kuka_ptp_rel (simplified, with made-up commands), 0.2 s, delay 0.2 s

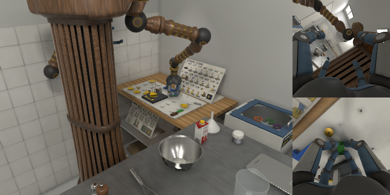R joints 47 78 -130 99 67 -54 -107, 576 -270 892, 0 -1 -100, -99 15 0, 33, tips 0 -27 179, 25 0 181, 0 26 179, -28 0 179. L joints -48 -36 51 141 136 -82 130, 258 92 1388, -25 -92 30, 38 19 90, 138, tips 0 79 179, 78 0 179, 0 -79 179, -78 0 179. Torso joints 574. Base. Camera -1033 -996 1714, 76 48 -44, 52 -85 -2

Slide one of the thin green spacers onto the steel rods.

R: PTP_REL {A1 0.03, A2 0.25, A3 0.03, A4 0.27, A5 -0.03, A6 -0.32, A7 0.25}
R: GRIP(32.9)
R: SET_index({index_x -1.1, index_y 0.1, index_z -0.2})
L: PTP_REL {A1 0.07, A2 -0.08, A3 -0.09, A4 0.09, A5 -0.01, A6 0.03, A7 -0.05}
L: GRIP(138.2)
